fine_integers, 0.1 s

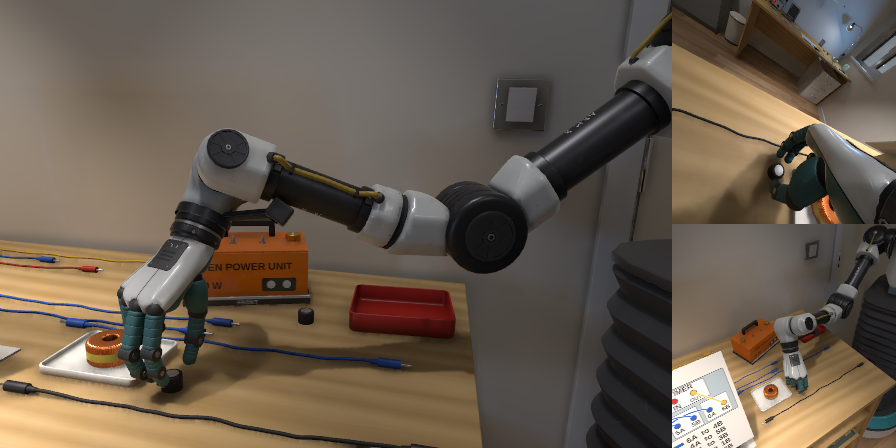R 638 -172 851, 0 0 -100, 61 79 0, 33, tips 15 23 124, 24 70 125, 6 71 125, -10 40 66, -22 39 59. Base. Camera 539 359 1138, -15 -96 -23, -99 15 3
63800,-17229,85081,-10120,-29736,-59,3287,1497,2267,12414,2410,7049,12526,627,7058,12509,-994,4009,6579,-2150,3947,5934,0,0,0

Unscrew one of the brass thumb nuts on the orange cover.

63782,-17317,86196,-10121,-29727,-53,3312,1486,2222,12458,2341,7010,12562,619,7097,12549,-999,4019,6514,-2110,3959,5898,-10,6,3
